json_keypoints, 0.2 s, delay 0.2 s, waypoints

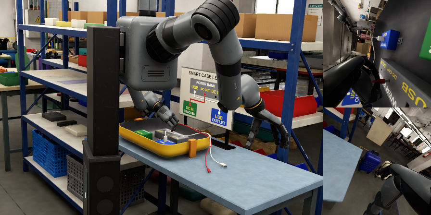R 388 -292 261, 0 0 -100, 100 0 0, 96, tips 17 -13 122, 29 106 123, 6 107 125, -18 107 121. L 372 535 80, 65 -7 -76, -4 99 -12, 1, tips 17 -31 108, 24 -53 109, 6 -45 66, -13 -42 58. Base. Camera -326 -1365 651, 30 93 -22, 95 -30 4
{"right": {"points": [388.5, -292.5, 380.8, 330.4, -292.5, 260.8, 446.4, -292.4, 260.8], "thumb": [16.8, -12.7, 121.9], "index": [29.1, 106.0, 123.5], "middle": [5.6, 107.0, 124.6], "ring": [-18.0, 106.8, 121.1]}, "left": {"points": [294.5, 543.6, 171.0, 372.0, 545.5, 78.8, 372.8, 524.8, 81.4], "thumb": [16.5, -31.5, 107.7], "index": [24.4, -52.6, 108.8], "middle": [5.6, -45.0, 65.6], "ring": [-13.4, -42.0, 58.4]}, "base": [0.0, 0.0, 0.000]}

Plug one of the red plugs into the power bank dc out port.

{"right": {"points": [388.9, -292.6, 380.6, 330.8, -292.6, 260.7, 446.8, -292.5, 260.6]}, "left": {"points": [291.4, 544.8, 167.7, 369.2, 546.2, 75.8, 369.9, 526.4, 78.3], "thumb": [18.2, -36.0, 105.9], "index": [23.4, -48.5, 106.1], "middle": [5.6, -45.2, 64.1], "ring": [-13.6, -42.0, 57.6]}, "base": [0.6, 0.0, -0.001]}
